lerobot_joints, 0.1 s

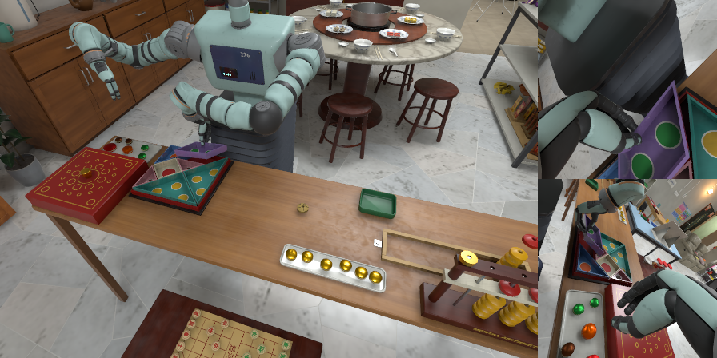R joints -13 62 52 128 -113 115 113, 298 -404 221, -1 0 -100, 63 77 -1, 12, tips 13 27 104, 18 52 105, 3 52 105. L joints 88 14 -77 103 125 -102 -43, 294 -81 83, 33 0 -95, 95 0 33, 0, tips 13 -32 105, 17 -45 105, 3 -44 105. Torso joints 197. Base. Camera 1030 419 727, -68 -23 -70, -32 95 -1
{"right_j1.pos": -13.1, "right_j2.pos": 62.2, "right_j3.pos": 52.1, "right_j4.pos": 127.6, "right_j5.pos": -112.8, "right_j6.pos": 115.2, "right_j7.pos": 113.2, "right_grip.pos": 15, "right_thumb_x.pos": 12.6, "right_thumb_y.pos": 27.1, "right_thumb_z.pos": 104.2, "right_index_x.pos": 17.7, "right_index_y.pos": 51.6, "right_index_z.pos": 105.4, "right_middle_x.pos": 3.1, "right_middle_y.pos": 51.5, "right_middle_z.pos": 105.2, "left_j1.pos": 87.9, "left_j2.pos": 13.6, "left_j3.pos": -76.8, "left_j4.pos": 102.8, "left_j5.pos": 125.0, "left_j6.pos": -102.1, "left_j7.pos": -42.8, "left_grip.pos": 0, "left_thumb_x.pos": 12.6, "left_thumb_y.pos": -32.4, "left_thumb_z.pos": 104.6, "left_index_x.pos": 17.5, "left_index_y.pos": -45.1, "left_index_z.pos": 104.7, "left_middle_x.pos": 3.4, "left_middle_y.pos": -43.6, "left_middle_z.pos": 105.3, "t1.pos": 197.5, "forward.pos": 0.0, "left.pos": 0.0, "turn_left.pos": 0.0}

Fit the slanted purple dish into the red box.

{"right_j1.pos": -13.1, "right_j2.pos": 62.2, "right_j3.pos": 52.2, "right_j4.pos": 127.6, "right_j5.pos": -112.8, "right_j6.pos": 115.2, "right_j7.pos": 113.2, "right_grip.pos": 15, "right_thumb_x.pos": 12.6, "right_thumb_y.pos": 27.4, "right_thumb_z.pos": 104.3, "right_index_x.pos": 17.7, "right_index_y.pos": 51.4, "right_index_z.pos": 105.4, "right_middle_x.pos": 3.1, "right_middle_y.pos": 50.9, "right_middle_z.pos": 105.1, "left_j1.pos": 87.8, "left_j2.pos": 13.5, "left_j3.pos": -76.8, "left_j4.pos": 102.7, "left_j5.pos": 125.0, "left_j6.pos": -102.5, "left_j7.pos": -43.8, "left_grip.pos": 0, "left_thumb_x.pos": 11.6, "left_thumb_y.pos": -42.4, "left_thumb_z.pos": 100.6, "left_index_x.pos": 17.2, "left_index_y.pos": -40.2, "left_index_z.pos": 103.0, "left_middle_x.pos": 3.8, "left_middle_y.pos": -38.9, "left_middle_z.pos": 103.1, "t1.pos": 197.5, "forward.pos": 0.1, "left.pos": -0.1, "turn_left.pos": 0.0}
